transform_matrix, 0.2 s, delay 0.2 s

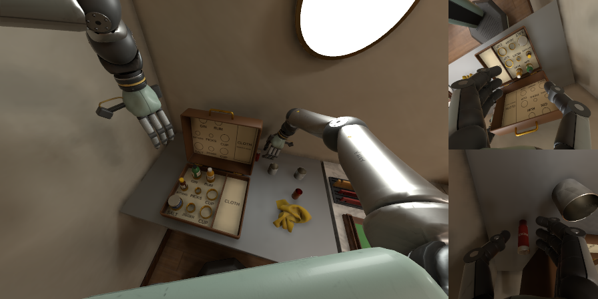R 682 -344 80, 6 36 -93, -99 14 0, 44, tips 0 -32 145, 23 30 146, 0 30 146, -23 30 146. L 504 149 458, 0 0 -100, 81 59 0, 73, tips 0 46 145, 23 -44 146, 0 -45 147, -23 -44 146. Base. Head -8 48. Camera 135 -12 766, 66 -9 -75, -14 -99 0
right matrix: -0.133 -0.989 0.056 0.682 -0.923 0.145 0.357 -0.344 -0.361 -0.004 -0.933 0.080; gripper: 0.044; thumb: 0.000 -0.032 0.145; index: 0.023 0.030 0.146; middle: 0.000 0.030 0.146; ring: -0.023 0.030 0.146
left matrix: -0.587 0.809 0.004 0.504 0.809 0.587 -0.005 0.149 -0.006 0.000 -1.000 0.458; gripper: 0.073; thumb: 0.000 0.046 0.145; index: 0.023 -0.044 0.146; middle: 0.000 -0.045 0.147; ring: -0.023 -0.044 0.146
base: 0.000 0.000 0.000
head: -0.136 0.838

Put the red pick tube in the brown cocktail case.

right matrix: -0.136 -0.989 0.055 0.687 -0.923 0.146 0.355 -0.330 -0.359 -0.003 -0.933 0.071; thumb: 0.000 -0.033 0.145; index: 0.023 0.029 0.146; middle: 0.000 0.029 0.146; ring: -0.023 0.029 0.146
left index: 0.023 -0.045 0.146; middle: 0.000 -0.045 0.146
